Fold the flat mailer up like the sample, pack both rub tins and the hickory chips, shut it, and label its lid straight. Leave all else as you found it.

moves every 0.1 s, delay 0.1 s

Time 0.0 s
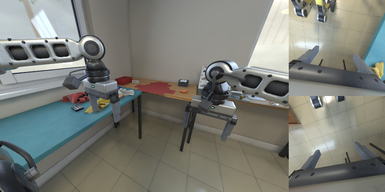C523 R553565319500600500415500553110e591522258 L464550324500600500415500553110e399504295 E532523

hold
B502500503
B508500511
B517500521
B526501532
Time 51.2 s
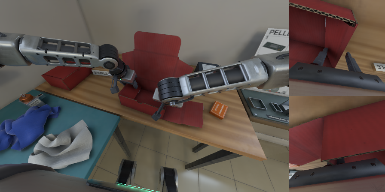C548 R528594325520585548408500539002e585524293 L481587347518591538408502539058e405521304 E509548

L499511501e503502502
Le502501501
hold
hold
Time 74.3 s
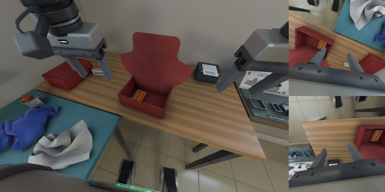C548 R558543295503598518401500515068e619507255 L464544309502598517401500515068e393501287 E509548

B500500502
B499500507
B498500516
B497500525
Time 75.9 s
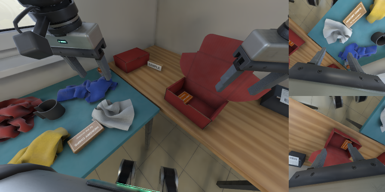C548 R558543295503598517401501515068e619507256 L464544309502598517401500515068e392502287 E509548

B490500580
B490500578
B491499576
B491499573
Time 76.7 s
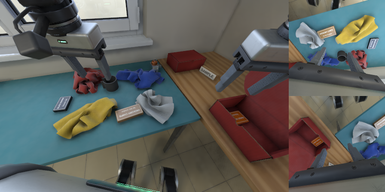C548 R558543295503598517401501515068e619507256 L464544309502598517401500515068e392502287 E509548

B494499546
R501500500 B495500539
L501500500 B496500532
B497500524
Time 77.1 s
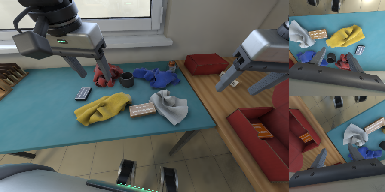C548 R558543295503598517401501515068e619507256 L464544309502598517401500515068e392502287 E509548

B498500516
R501500499 L501500500 B499500507
hold
hold
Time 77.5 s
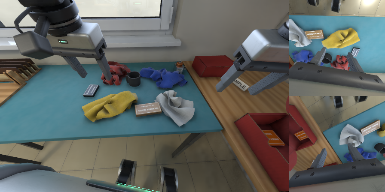C548 R558543295503598517401501515068e619507255 L464544309502598517401500515068e393501287 E509548

hold
hold
R483510507500512500500 L487510512500499500500
R465520514500523500500 L475520524500498500500
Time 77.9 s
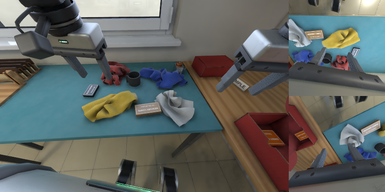C548 R557544295503598517402500518068e619508255 L463544310502598517401500515068e393501287 E509548

R457524517500527500500 L469525529
R459524516500528500500 L471524529500498500500
R460524515500528501500e459492537 L471523528
R459524516501527501500 L470523529501498500500
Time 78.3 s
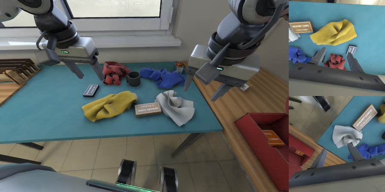C548 R539555302511599514417501556068e605504274 L451555323502599517401500512068e386511283 E509548

R459523516501527500500 L470523528501498500500
R459523516501527500500 L471523528500498500500
R458523516501527501500 L471523528500498500500
R459523515500527501500 L471523528501498500500e497507497
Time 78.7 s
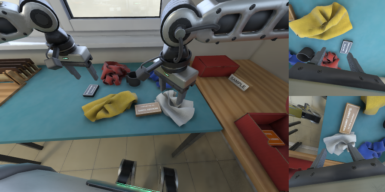C548 R521565309516598509447501585068e585503288 L437565335502599517400500509068e382518279 E509548

R460523515500527501500 L472523528501498500500e499504499
R463521514501525501500 L474521525500498500500
R478513508501515500500 L484512515
R493503502
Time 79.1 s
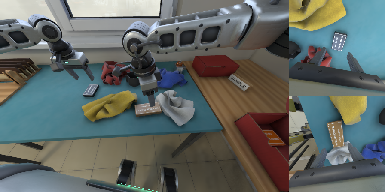C548 R504574315518598503482500598068e565508295 L425575346501599517400500506068e382520279 E509548

L501499500
R500500501500500501500
R500500501
R500502500500500500510 L500503500500500500510
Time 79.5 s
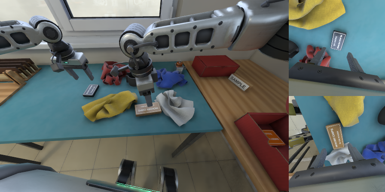C548 R504575315517598503484500599068e563509296 L425575347501599517400500506068e382520279 E509548

R500517500 L500517500
R500533501500500501500 L500533500
R501539501 L500539500
R501536500 L500536500
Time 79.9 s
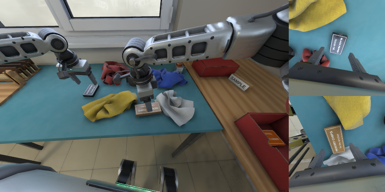C548 R504584316517599503484500599078e563513297 L425585347501599517400500506078e382522280 E509548

R500528500 L500528500
R499520500e495508502 L500519500
R500510500 L500510500
hold
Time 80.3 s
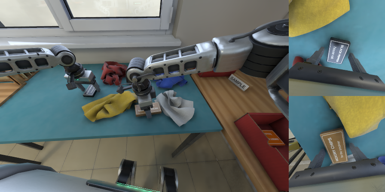C548 R504596316517599503484500599078e561520298 L425596347501599517400500506078e382526281 E509548

R500500500
hold
hold
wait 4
R500500500500500500478 L500500500500500500476
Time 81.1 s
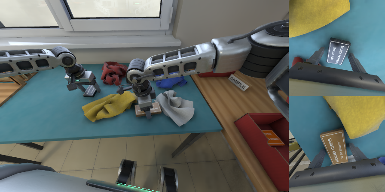C548 R504596316517599503484500599078e561520298 L425596347501599517400500506078e382526281 E509548

hold
hold
L500500500500500500497
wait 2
R500490500 L500491500
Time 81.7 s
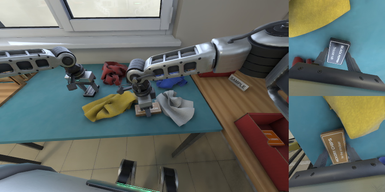C548 R504596316517599503484500599057e561520298 L425596347501599517400500506056e382526281 E509548

R500473500 L500475500
R501459499 L501461499
R503452498500498500500 L502454498
R510453496500493500500 L506454494e499487496
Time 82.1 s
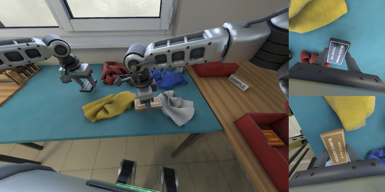C548 R504583315517599503483500599057e563514297 L425584347501598517400500506056e381524280 E509548

R521458492500486499500 L513457488500501500500e500486497
R532465489500480499500 L521464480
R538473486499475500500 L527471474500502500500
R541478485499473500500 L530476471
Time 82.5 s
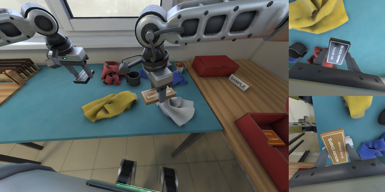C548 R515565311516599507460500592057e573504292 L432566340502598517400500508056e381519279 E509548

R542479484500472500500 L531478471500502500500
R543479484500472500500e547496471 L531479471500502500500
R543479484500472499500e546498467 L531479470500502500500
R542479484500472499500e543503464 L531478470499502500500
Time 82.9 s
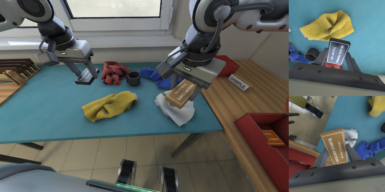C548 R533556304511599513425499566057e595502282 L446556327502598518401500511056e383515280 E509548

R541480484499472500500 L530478470499502500500
R541479484499472500500 L530479471500502500500
R541479484500472499500 L530479471500502500500e517476510
R531485487500479499500 L523484478499502500500e514480507
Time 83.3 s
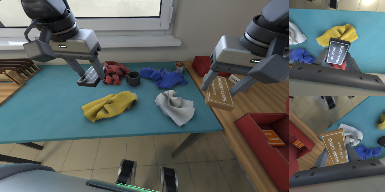C548 R552546297504598517404499529057e613505264 L459547313502598518401500514056e389507285 E509548

R514494494 L510493490
R502499500499498500500 L501499499
hold
hold
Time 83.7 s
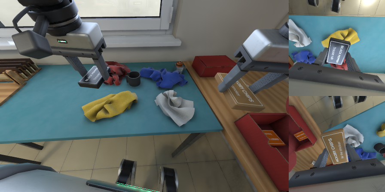C548 R558543295502599517401499515057e620508255 L464543309502599517401500515056e393502287 E509548

B500500498
B501500492
B502500484
B503500475
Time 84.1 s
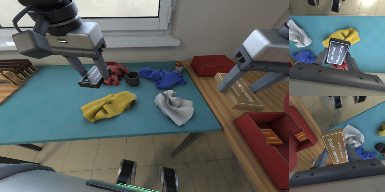C548 R558544295502599517401500515057e619508256 L464543309502599517401500515056e392502286 E509548

L501500500 B504500467
B506500459
B507500452
R501500500 B507499446
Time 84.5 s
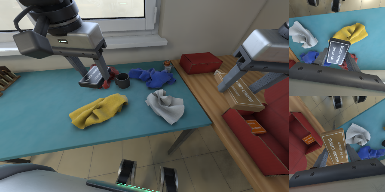C548 R558544295502599517401499515057e619508258 L464544309502599517401500515056e391502284 E509548

B507499440
B508499434
L500500501 B509500429
B510500426
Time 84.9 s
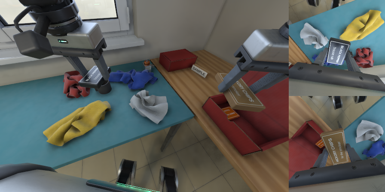C548 R558544295502599517401499515057e619508258 L464544309502599517401500515056e391502283 E509548

B510499423
B510499421
L501499499501501500500 B510499420
R500499499 B510499420
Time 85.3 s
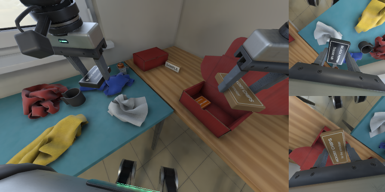C548 R558544295502599517401499515057e618508259 L464544309502599517401500515056e391502283 E509548

B510499420
B510500422
B510500425
B510499428
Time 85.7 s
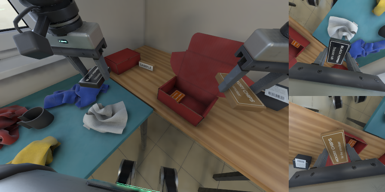C548 R558543294502599517401499515057e619508258 L464543309502598518401500516056e391502283 E509548

L500500500 B509499432
B508500437
R499500500 B507500443
B506500449
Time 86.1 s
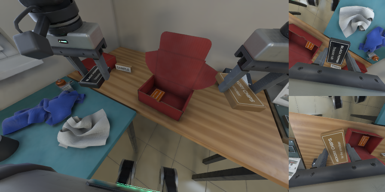C548 R558543294502599517401499515057e619508258 L464544309502598518401500516056e391502284 E509548

B506500456
B505500464
L499500500 B504499472
B502499480
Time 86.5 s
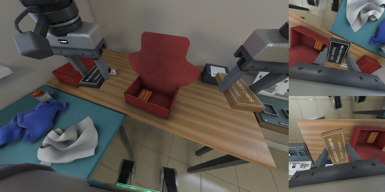C548 R558544294502599517401499515057e619508257 L464544309502598517401500516056e392502285 E509548

L500500500500499500500 B501500488
R499500501 L499500500
hold
hold
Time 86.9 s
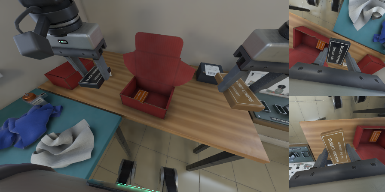C548 R558544295502599517401499515057e620508256 L464544309502598517401500515056e393502287 E509548

hold
R483511512500503500500 L494508510500503500500
R466522524500506500500 L488515520500506500500
R460526529500506500500 L484519525500507500500
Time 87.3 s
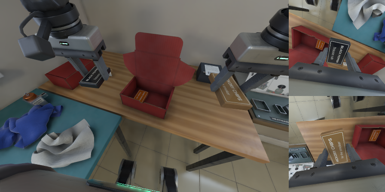C548 R552547299503599517402499518057e617508260 L462546312503598517402499518056e391503287 E509548

R461525528500506500500 L485518523500507500500
R461525528500507500500e465500537 L486517523500506500500
R461525529501507500500 L486518524500506500500
R461525529501507500500 L486518523500507500500
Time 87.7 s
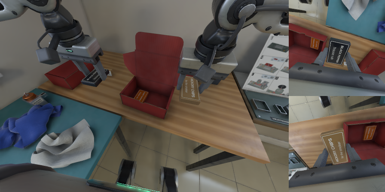C548 R535558311505599516404500528057e603508278 L455554323504599517404500528056e388510285 E509548

R461525528501507500500 L486517523500507500500
R461524528501506500500 L486517523500506500500
R465522526500506501500 L487515520501506500500
R479514516 L493509512
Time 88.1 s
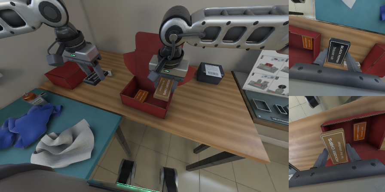C548 R518569323507599516407501538057e585511291 L449562333506599516407500538056e386515285 E509548

R493504505501501500500
L501499500500500500500
hold
hold
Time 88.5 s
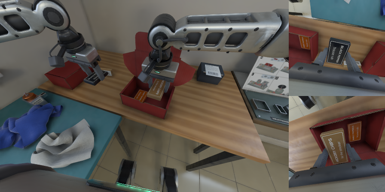C548 R515571326507598516408500540057e578513294 L448563335507598516408500540056e386516285 E509548

R500520500500500501500
R500541500
R500547501 L500500500
R500541500
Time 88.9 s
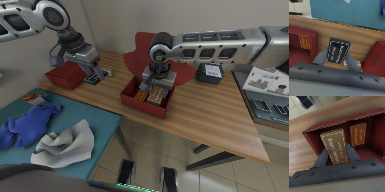C548 R515583326507599516408500540057e579518294 L448563335507598516408500540056e386516285 E509548

R500531499
R500521500
R500510500
hold
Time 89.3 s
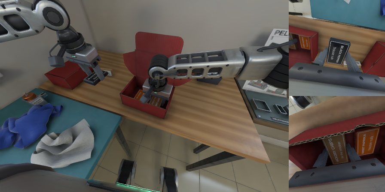C548 R515595326507599516408500540057e578526295 L448563335507598516408500540056e386516285 E509548

hold
R500501500500500500511
hold
hold
hold
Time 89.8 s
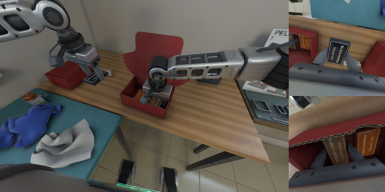C548 R515596326507599516408500540068e578526295 L448563335507598516408500540056e386516285 E509548

R500489500
R500470500e502481498
R500456500e501473497
R500450500
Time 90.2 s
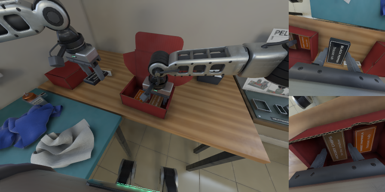C548 R515590326506599516408500540068e578522295 L448563335507598516408500540056e386516285 E509548

R511458495
R530473487
R538485479 L513501500
R533491472 L535505499e519490521
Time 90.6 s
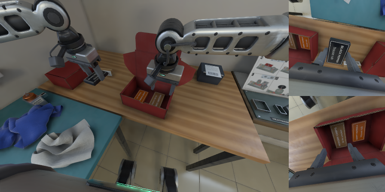C548 R521572323507598516408500540068e585513291 L448564335507598516408500540056e386516285 E509548

R527492468 L549508499e530488530
R525492467 L553509498e534490531
R525492467 L552509498e538493530
R525492467 L552508499e541494528
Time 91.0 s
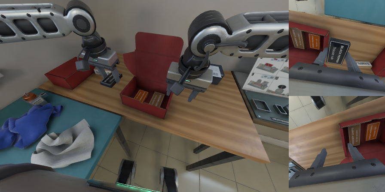C548 R534568310506598516408499540068e600511281 L467567335507599516408500540056e397512296 E509548

R524492467 L553508499e544496526
R523492468 L552508499e544497522
R518494476 L539506499
R508497489 L517503499
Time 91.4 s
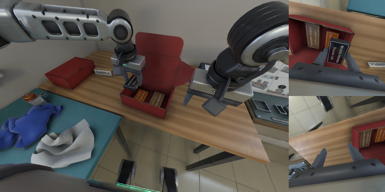C548 R545564295506598516408499540068e611510270 L490571334506599516408500540056e417510308 E509548

hold
hold
hold
hold
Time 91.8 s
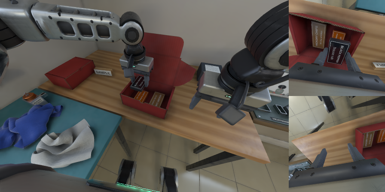C548 R547563292506598516408500540068e613510267 L495571334507598516408500540056e421510309 E509548

hold
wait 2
L500517500
L500535500
L500540500
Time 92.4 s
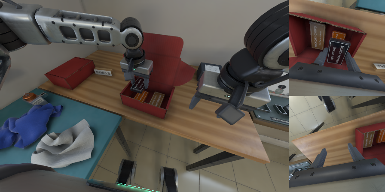C548 R547563292507599516408500540068e613510267 L495577334507598516408500540056e421512310 E509548

L501534500
L500525499
L500517500
L500508500
